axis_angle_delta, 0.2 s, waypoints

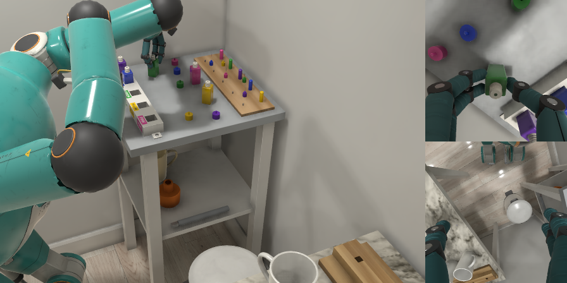R 299 -55 241, 0 0 -100, 0 100 0, 126, tips 0 -75 146, 12 74 147, -12 74 147. L 323 593 53, 0 -1 -100, -37 -93 1, 23, tips 0 20 145, 12 -20 146, -12 -20 146. Base. Camera 504 -875 847, 1 80 -60, 100 0 2

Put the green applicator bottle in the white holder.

left position: 0.0 0.0 1.1; gripper: 0.8; thumb: 0.0 -1.1 -0.4; index: 0.0 0.9 -0.3; middle: 0.0 0.9 -0.3
base: 0.0 0.0 0.0
